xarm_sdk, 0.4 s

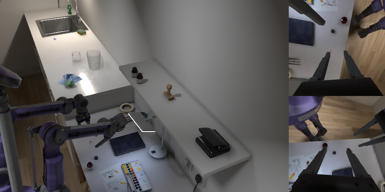R 331 -200 218, -10 63 -77, 83 48 29, 66. L 392 -83 201, 0 0 -100, -84 54 0, 46. Camera -722 -865 1436, 76 27 -59, 34 -94 1
right.set_servo_cartesian([330.8, -199.7, 218.1, 159.7, -34.9, 131.8])
right.set_gripper_position(701)
left.set_servo_cartesian([391.7, -83.3, 201.0, -180.0, 0.3, -122.8])
left.set_gripper_position(489)

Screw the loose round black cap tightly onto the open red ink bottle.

right.set_servo_cartesian([292.2, -207.8, 164.1, 160.0, -45.7, 117.3])
left.set_servo_cartesian([371.8, -140.6, 126.5, -180.2, 0.1, -107.4])
